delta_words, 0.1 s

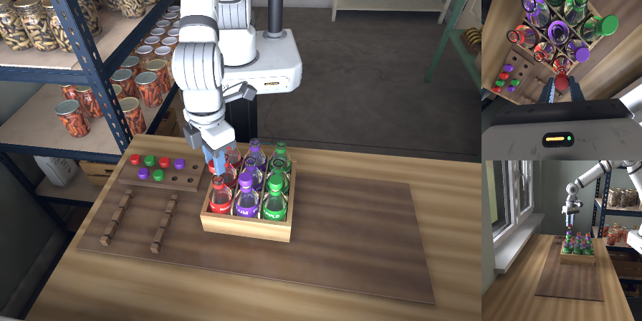R -80 482 449, 0 100 0, 57 0 -82, 28. Camera 702, -4 73 69, 100 5 0

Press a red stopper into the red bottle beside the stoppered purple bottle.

R down 3 near 1 tipaway 0 close 28
